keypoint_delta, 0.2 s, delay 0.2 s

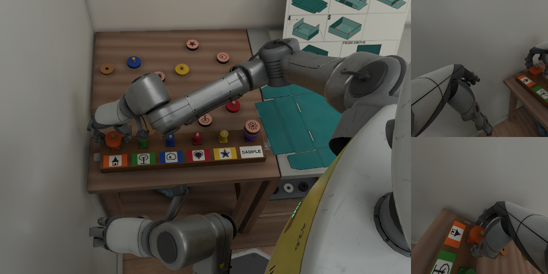R -185 874 505, 1 100 2, -100 1 8, 48, tips 13 19 134, 26 83 136, 7 83 136, -11 45 64. L -105 791 242, -3 94 35, 100 2 4, 104, tips 9 10 133, 25 -112 135, 6 -113 135, -11 -113 131. Base. Camera 1718, 6 86 51, 100 -7 0

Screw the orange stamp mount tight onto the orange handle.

R502498505493501532499499457t499499500i499500500m500501500r500499507 L500500500 B500500500
